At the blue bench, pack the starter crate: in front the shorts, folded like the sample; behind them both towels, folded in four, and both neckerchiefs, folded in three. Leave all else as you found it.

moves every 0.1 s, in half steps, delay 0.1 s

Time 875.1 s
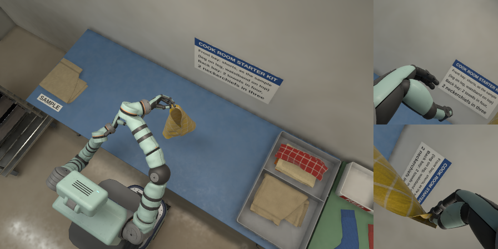C570 R477775372594526478519514597000t513541603i520545606m504536603e463778297 L416841386599508507506517402049t512492604i517430605m503430605e329897336

R498498498502510486500
R498500498502510486500
R498500498502510486500
R498500498502510486500
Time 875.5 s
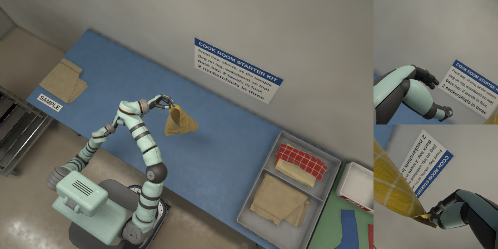C570 R477775372594515470529509595000t513541603i520545606m504536603e459780299 L415841386599508507506517402049t512492604i517430605m503430605e329897336

R498498498502510486500
R498498500502510486500
R496500501502510484500
R496500501502510484500
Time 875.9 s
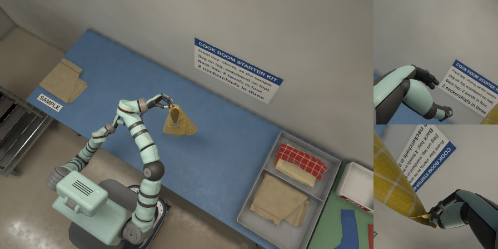C570 R476775373593507464536505593000t513541603i520545606m504535603e457781301 L415841386599508507506517402049t512492604i517430605m503430605e329897336

R496498499502510486500
R496498499502508488500
R498498498501504492500
R499498496501502496500
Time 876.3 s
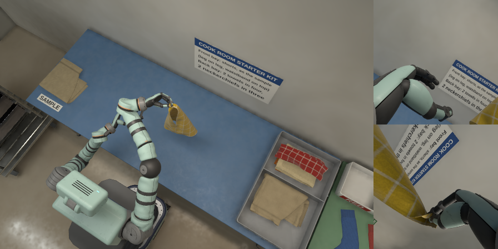C570 R475775374590498457543499590000t513541603i520545606m504535603e453784304 L415841386599508507506517402049t512492604i517430605m503430605e329897336

hold
hold
hold
hold
